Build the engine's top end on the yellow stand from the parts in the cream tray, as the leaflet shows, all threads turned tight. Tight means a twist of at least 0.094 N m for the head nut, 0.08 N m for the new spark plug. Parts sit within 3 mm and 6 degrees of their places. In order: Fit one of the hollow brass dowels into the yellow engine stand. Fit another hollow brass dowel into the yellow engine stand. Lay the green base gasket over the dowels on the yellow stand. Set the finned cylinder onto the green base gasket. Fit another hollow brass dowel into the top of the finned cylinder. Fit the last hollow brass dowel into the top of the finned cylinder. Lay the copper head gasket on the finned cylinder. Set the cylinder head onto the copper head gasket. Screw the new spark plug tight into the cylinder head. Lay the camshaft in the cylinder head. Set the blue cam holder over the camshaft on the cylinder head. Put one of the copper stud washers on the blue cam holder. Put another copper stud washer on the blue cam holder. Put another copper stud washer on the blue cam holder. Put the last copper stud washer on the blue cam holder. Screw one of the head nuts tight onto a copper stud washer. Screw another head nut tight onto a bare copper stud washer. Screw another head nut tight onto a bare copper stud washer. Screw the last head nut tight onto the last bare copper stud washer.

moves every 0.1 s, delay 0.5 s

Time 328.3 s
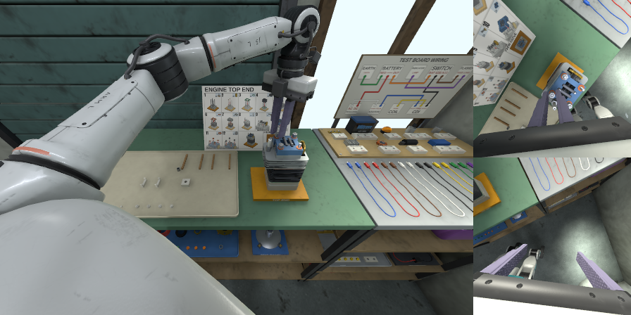C542 R610556259500600500583500444128e611495184 L533572359500600500576500435019e464522335 E534542

L500500500500447500500
L500500500500448500500
L500500500500451500481
L500500500500469500500
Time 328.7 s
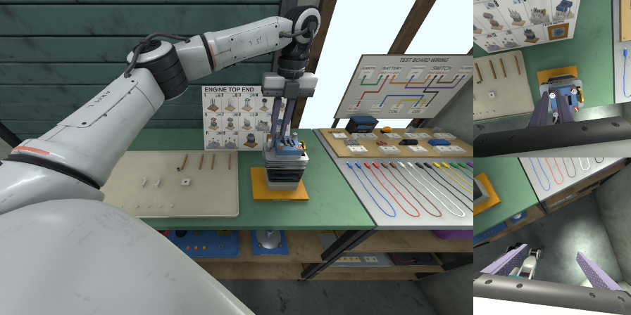C542 R610556259500600500583500444128e611495184 L533572359499600500600501499019e464521334 E534542

L500500500500489500500
hold
L500500500500504500500
L500500500500523500500
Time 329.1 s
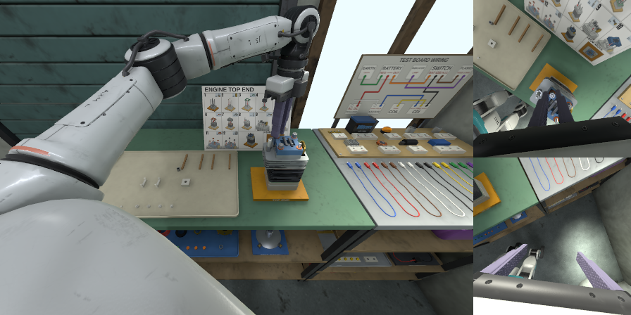C542 R610556259500600500583500444128e611495184 L533572359500600500564500577019e464520334 E534542

L500500500500543500500
L500500500500551500500
L500500500500552500500
L500500500500553500500
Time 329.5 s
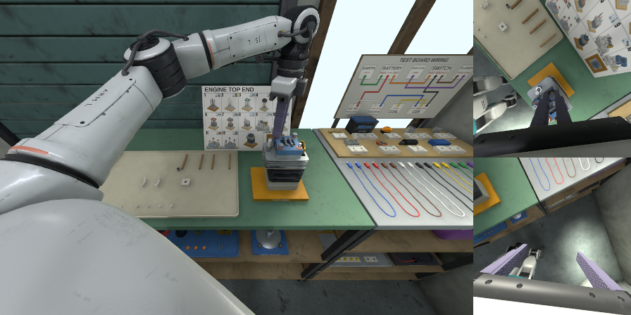C542 R610556259500600500583500444128e611495184 L533572359500600500549500587014e464520334 E534542

L500500500500553500500
L499500500500553500500
L499499500500553500500
L499499500500553500500
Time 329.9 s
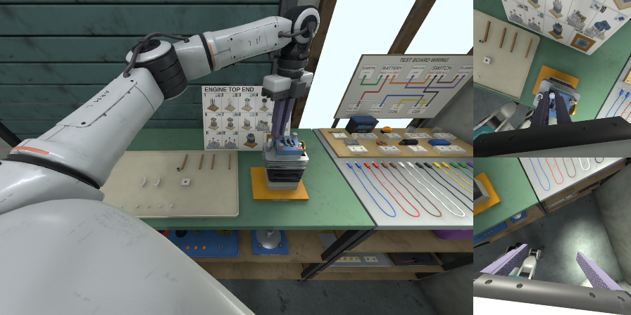C542 R610556259500600500583500444128e611495184 L533572359500600499591500542014e464521334 E534542

L499499500500553500500
L499499500500553500500e499498500
L499499500500553500500
L499499500500553500500
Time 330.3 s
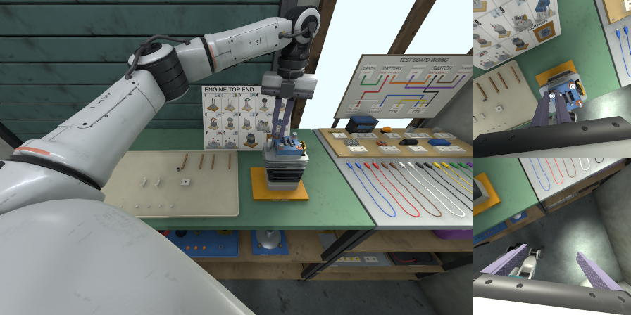C542 R610556259500600500583500444128e611495184 L533573359500600500593500463014e464522335 E534542

L499499500500552500500
L499499500500552500500
L499499500500553500500
L499499500500553500500
